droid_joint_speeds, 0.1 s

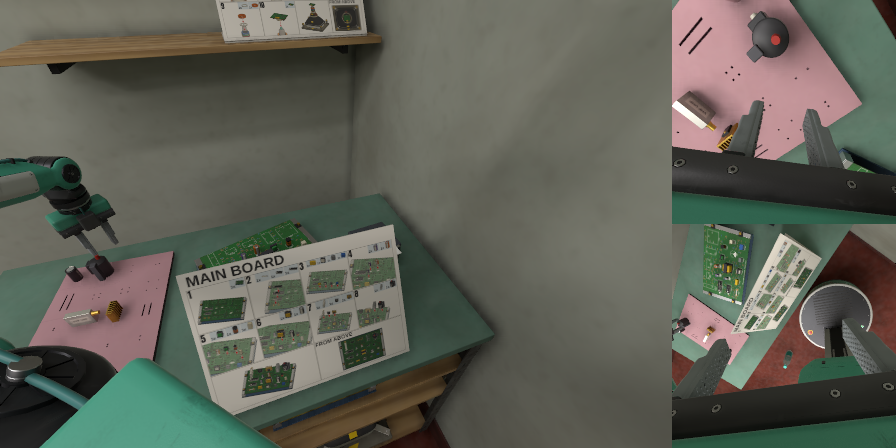R joints 146 5 -95 61 -38 103 -111, 459 76 1499, 8 18 -98, -4 -98 -19, 110. L joints 53 101 -74 77 102 -71 57, 339 817 916, 0 0 -100, 99 -14 0, 39. Torso joints 643. Base. Camera 129 42 1443, 68 35 -65, 45 -89 0

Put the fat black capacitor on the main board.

[0.00, 0.00, 0.00, 0.00, 0.00, 0.00, 0.00, 0.00, -0.08, -0.08, -0.18, -0.70, 0.29, 0.08, -0.30, 0.64, 0.000, 0.000, 0.000, 0.00]
